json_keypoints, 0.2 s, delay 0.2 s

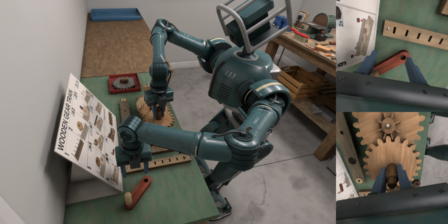R 410 41 117, 0 1 -100, -99 -15 0, 24. L 545 269 64, 0 0 -100, -100 1 0, 64. Base. Camera 569 712 694, -22 -74 -63, -97 25 4
{"right": {"points": [410.0, 40.6, 236.8, 431.5, 44.8, 116.8, 388.0, 38.1, 116.8]}, "left": {"points": [544.2, 268.4, 184.0, 502.5, 268.8, 63.9, 586.7, 268.3, 64.1]}, "base": [0.0, 0.0, 0.000]}

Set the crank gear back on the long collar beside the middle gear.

{"right": {"points": [410.1, 40.3, 236.9, 442.5, 46.2, 116.8, 377.2, 36.2, 116.9]}, "base": [0.0, -0.1, 0.000]}
